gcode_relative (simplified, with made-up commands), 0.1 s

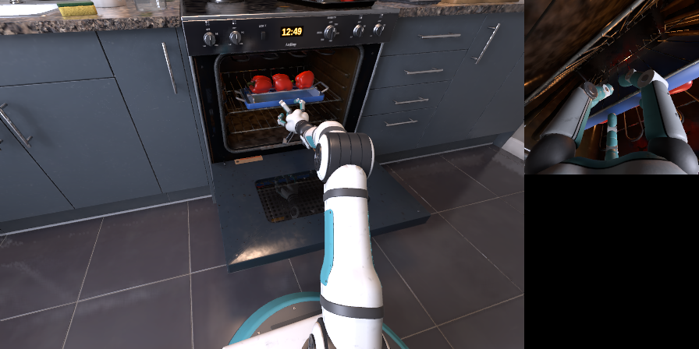R 927 -224 533, 100 -2 -8, 8 0 100, 67, tips 0 -10 146, 29 -9 147, 34 47 147, -32 46 147, -29 -9 147. Base. Head -16 41. Camera 23 162 1018, 72 -21 -66, -28 -96 0

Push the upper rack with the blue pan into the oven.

G91 G1 X11.2 Y-0.4 Z0.1 A0.0 B0.0 C0.0 S64.1
